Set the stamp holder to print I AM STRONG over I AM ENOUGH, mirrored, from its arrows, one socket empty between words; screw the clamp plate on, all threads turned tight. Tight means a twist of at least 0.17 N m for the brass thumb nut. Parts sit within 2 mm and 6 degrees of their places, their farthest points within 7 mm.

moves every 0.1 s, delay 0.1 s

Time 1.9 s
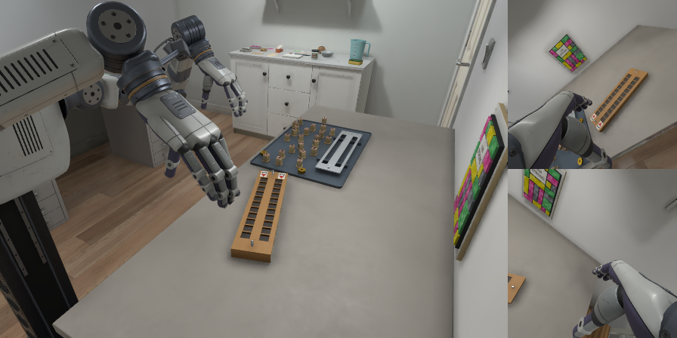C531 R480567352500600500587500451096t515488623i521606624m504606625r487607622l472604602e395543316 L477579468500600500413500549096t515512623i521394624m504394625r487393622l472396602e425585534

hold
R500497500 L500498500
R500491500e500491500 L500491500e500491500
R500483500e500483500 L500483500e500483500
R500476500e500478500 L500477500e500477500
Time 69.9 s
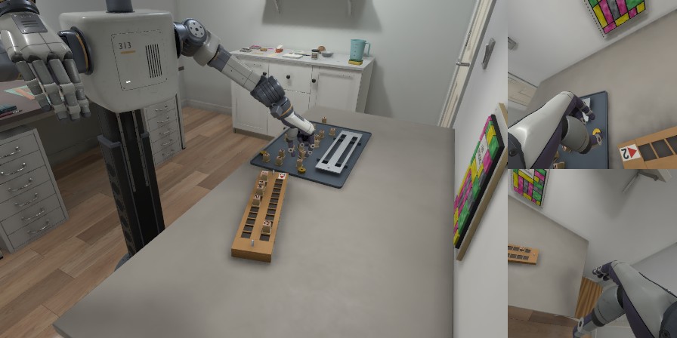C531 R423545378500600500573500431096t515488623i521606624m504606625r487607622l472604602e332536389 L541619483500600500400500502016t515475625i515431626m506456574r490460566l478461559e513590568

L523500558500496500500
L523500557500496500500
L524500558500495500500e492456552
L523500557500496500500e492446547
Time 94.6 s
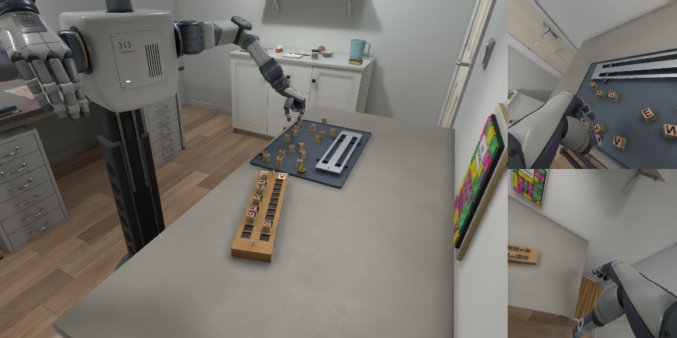C531 R423545378500600500573500431096t515488623i521606624m504606625r487607622l472604602e332536389 L545622563500600500406499467016t515475624i516431625m506457574r490460566l478460559e482545624

L504522510e502501499
L502517503500499500500e505502498
L500509501e504501498
L499503500e502500499
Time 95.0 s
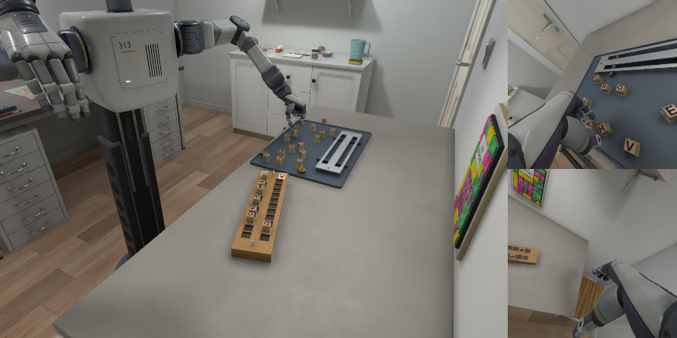C531 R423545378500600500573500431096t515488623i521606624m504606625r487607622l472604602e332536389 L546630567500600500406500465016t515475624i516431625m506457574r490460566l478460559e483546623

Le501501499
hold
hold
hold
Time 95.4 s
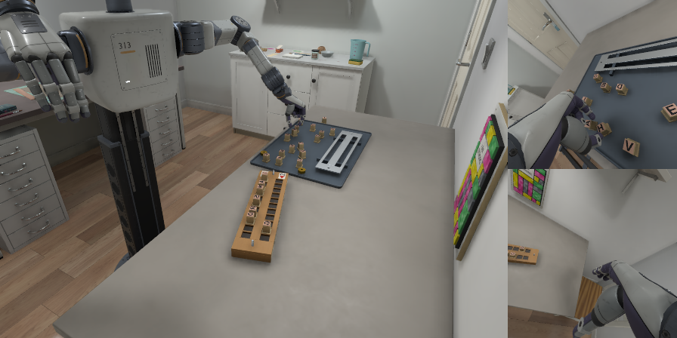C531 R423545378500600500573500431096t515488623i521606624m504606625r487607622l472604602e332536389 L546630567500600500406500465016t515475624i516431625m506457574r490460566l478460559e483546623

L500505499
L500510499500499500500
L500514499
L500516500e514494493
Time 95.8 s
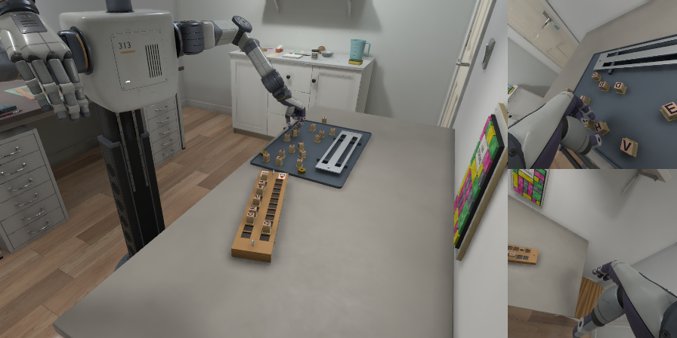C531 R423545378500600500573500431096t515488623i521606624m504606625r487607622l472604602e332536389 L546634567500600500407500464016t515475624i516431625m506457574r490460566l478460559e486546622

L500513500
L500509500
L500505500
hold
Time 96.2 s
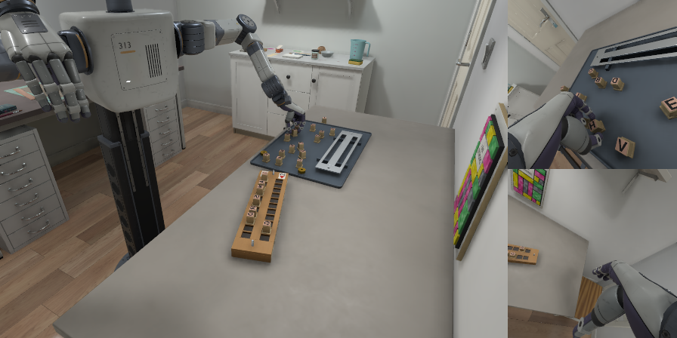C531 R423545378500600500573500431096t515488623i521606624m504606625r487607622l472604602e332536389 L546638567500600500407500464016t515475624i516431625m506457574r490460566l478460559e490544620

hold
Lt500496500i500503500
hold
Lt500496500i500503500
Lt500497500i500503500
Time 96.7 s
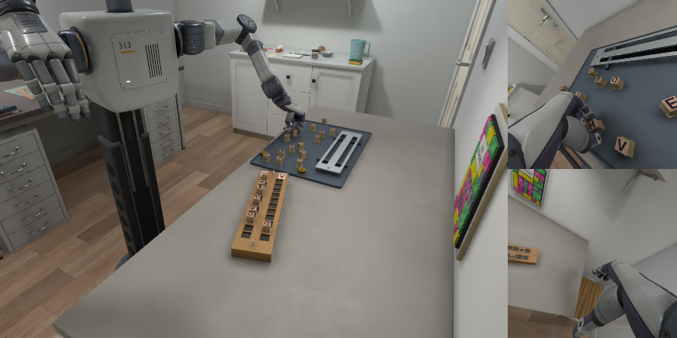C531 R423545378500600500573500431096t515488623i521606624m504606625r487607622l472604602e332536389 L546638567500600500407500464009t515470624i516435625m506457574r490460566l478460559e490544620

Lt500497500i500503500
Lt500497500i500503500
Lt500497500i500503500
Lt500497500i500504500
Lt500498499i500503499
Lt500491497i501509497m500500498r500500498l501500498
Lt501485495i502514495m500500497r500500497
